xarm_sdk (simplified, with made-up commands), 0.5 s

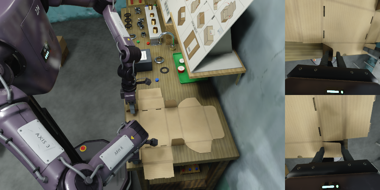R 348 -159 18, 0 10 -100, -2 -99 -10, 55. L 353 58 61, -1 -26 -97, -2 -97 26, 24. Base. Camera 416 -567 916, -1 64 -77, 99 -8 -8
right.set_servo_cartesian([347.9, -158.7, 17.8, -174.4, 0.1, -1.0])
right.set_gripper_position(427)
left.set_servo_cartesian([352.8, 57.9, 60.5, 165.2, 0.0, -1.4])
left.set_gripper_position(187)
base.move(0.0, 0.0, 0.0)

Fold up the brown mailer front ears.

right.set_servo_cartesian([347.3, -131.4, 58.1, -165.2, 0.0, -1.0])
right.set_gripper_position(188)
left.set_servo_cartesian([351.4, 28.0, 26.9, 165.1, 0.0, -1.4])
base.move(0.0, 0.1, 0.0)
